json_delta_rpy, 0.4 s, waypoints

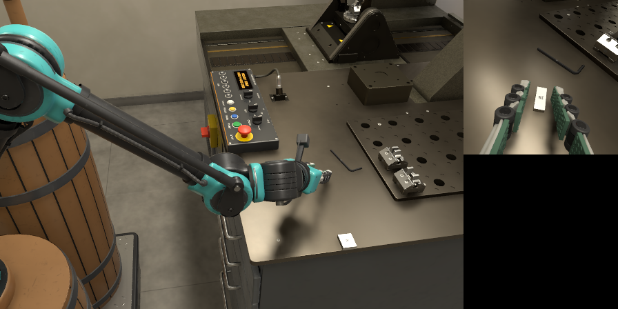R 74 792 23, -60 59 -54, 70 71 0, 33. Camera 773 464 709, -75 12 -65, 16 99 0

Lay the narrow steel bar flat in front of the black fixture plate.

{"arm": {"position": {"x": -0.1, "y": -0.8, "z": -2.0}, "rotation": {"roll": -0.1, "pitch": -0.1, "yaw": 0.0}, "grip": 0.00}}
